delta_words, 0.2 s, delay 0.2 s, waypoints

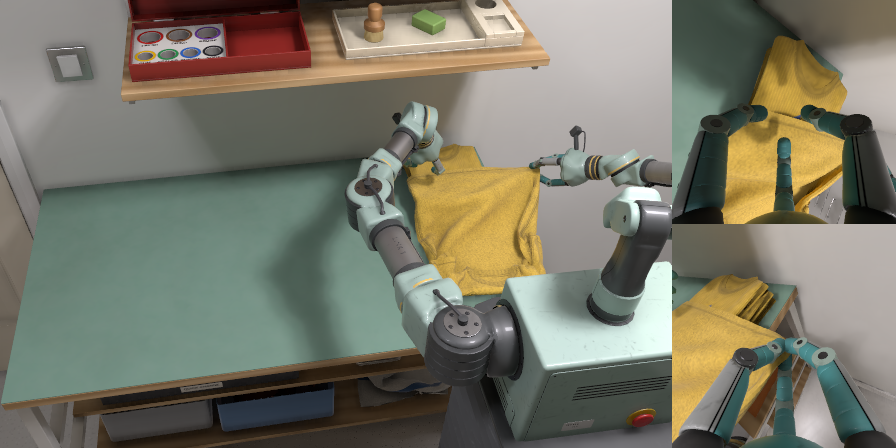R 530 1143 1378, -66 47 58, 69 68 24, 0, tips 0 -5 148, 5 4 148, -10 7 148. L 238 1098 1346, 21 85 49, 34 -53 78, 44, tips 0 30 147, 26 -15 146, -26 -15 146. Base. Camera 1993, 1 70 71, 100 -1 0

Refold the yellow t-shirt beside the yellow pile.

R right 17 up 1 away 4 tipaway 0 open 39t500529479i469481470m534479471 L right 0 tipaway 1 open 1t500500500i501500501m500500501 B500500500
